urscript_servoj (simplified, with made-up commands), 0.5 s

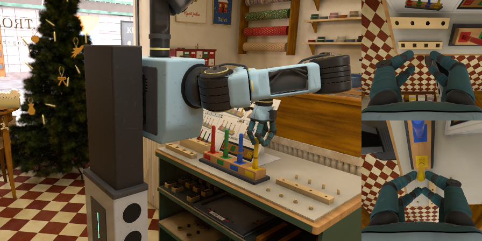R joints 103 44 -104 119 -84 82 -104, 399 -127 158, 0 0 -100, 100 -4 0, 10, tips 19 -15 130, 19 12 130, -19 6 128, -19 -7 127. L joints 117 77 -111 128 -82 90 -40, 371 281 195, 0 -1 -100, 0 -100 1, 30, tips 18 23 131, 19 -23 131, -19 -23 131, -19 23 131. Torso joints 691. Base. Camera -482 -801 481, 59 77 -23, 79 -61 1
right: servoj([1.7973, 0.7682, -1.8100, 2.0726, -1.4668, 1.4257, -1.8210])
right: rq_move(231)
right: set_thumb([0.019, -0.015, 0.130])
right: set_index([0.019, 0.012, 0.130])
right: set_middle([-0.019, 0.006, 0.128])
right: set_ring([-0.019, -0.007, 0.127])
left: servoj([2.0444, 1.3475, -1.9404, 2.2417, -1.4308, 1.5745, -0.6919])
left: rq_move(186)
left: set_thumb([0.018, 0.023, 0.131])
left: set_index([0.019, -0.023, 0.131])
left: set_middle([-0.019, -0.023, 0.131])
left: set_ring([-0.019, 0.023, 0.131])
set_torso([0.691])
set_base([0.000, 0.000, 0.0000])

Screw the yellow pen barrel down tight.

right: servoj([1.8486, 0.7317, -1.8468, 2.1193, -1.4367, 1.3903, -0.4572])
right: rq_move(255)
right: set_thumb([0.019, -0.007, 0.128])
right: set_index([0.019, 0.000, 0.126])
right: set_middle([-0.019, 0.003, 0.126])
right: set_ring([-0.019, -0.002, 0.125])
left: servoj([2.0480, 1.3472, -1.9377, 2.2410, -1.4264, 1.5792, -0.6920])
left: set_thumb([0.018, 0.024, 0.131])
left: set_middle([-0.019, -0.022, 0.131])
set_torso([0.689])
